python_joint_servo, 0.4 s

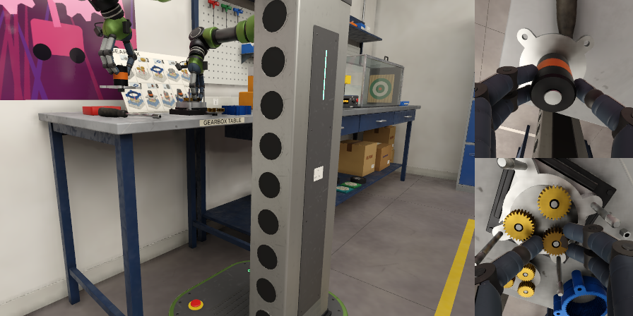R joints -10 -1 89 37 -103 70, 413 -99 920, 0 0 -100, 55 -83 0, 20, tips 0 -19 146, 12 18 147, -12 19 147. L joints 15 -15 115 40 -97 98, 375 225 996, 0 0 -100, 28 -96 0, 33, tips 0 26 145, 12 -23 146, -12 -24 146. Torso joints 827. Base. Camera -521 670 918, 66 -72 -20, -73 -68 1
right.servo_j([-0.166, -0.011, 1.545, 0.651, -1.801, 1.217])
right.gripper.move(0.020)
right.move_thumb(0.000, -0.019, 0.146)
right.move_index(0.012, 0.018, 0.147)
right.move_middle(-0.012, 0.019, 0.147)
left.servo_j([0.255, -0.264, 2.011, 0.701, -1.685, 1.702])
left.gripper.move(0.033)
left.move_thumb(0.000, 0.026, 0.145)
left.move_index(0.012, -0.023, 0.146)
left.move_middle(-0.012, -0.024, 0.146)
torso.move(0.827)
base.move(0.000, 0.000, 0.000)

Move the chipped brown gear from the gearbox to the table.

right.servo_j([-0.166, -0.013, 1.547, 0.650, -1.800, 1.217])
right.gripper.move(0.002)
right.move_thumb(0.000, -0.007, 0.141)
right.move_index(0.012, 0.009, 0.144)
right.move_middle(-0.012, 0.009, 0.144)
left.servo_j([0.254, -0.264, 2.016, 0.702, -1.688, 1.705])
left.gripper.move(0.018)
left.move_thumb(0.000, -0.002, 0.135)
left.move_index(0.012, -0.001, 0.137)
left.move_middle(-0.012, -0.001, 0.137)
